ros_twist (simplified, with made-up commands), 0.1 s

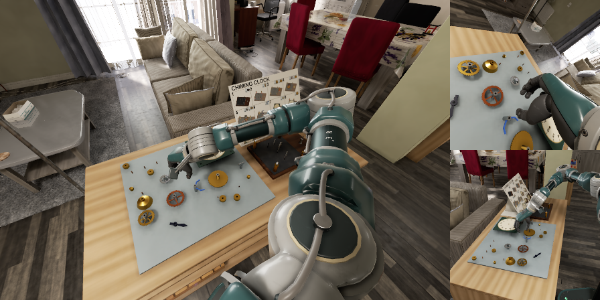R 459 -238 132, 0 -2 -100, 99 17 0, 31, tips 15 24 125, 24 70 126, 7 70 126, -10 40 66, -22 39 60. Base. Head -49 47. Camera 105 -65 649, 45 -51 -73, -75 -66 0

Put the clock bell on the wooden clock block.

twist: {linear: {x: 0.116, y: 0.195, z: -0.013}, angular: {x: 0.06, y: 0.08, z: 0.44}}
gripper: {position: 0.031}
thumb: {thumb_x: 0.000, thumb_y: 0.000, thumb_z: 0.000}
index: {index_x: 0.000, index_y: 0.000, index_z: 0.000}
middle: {middle_x: 0.000, middle_y: 0.000, middle_z: 0.000}
ring: {ring_x: 0.000, ring_y: 0.000, ring_z: 0.000}
little: {little_x: 0.000, little_y: 0.000, little_z: 0.000}
cmd_vel: {linear: {x: 0.000, y: 0.000}, angular: {z: 0.00}}
head: {pan: 0.00, tilt: 0.00}
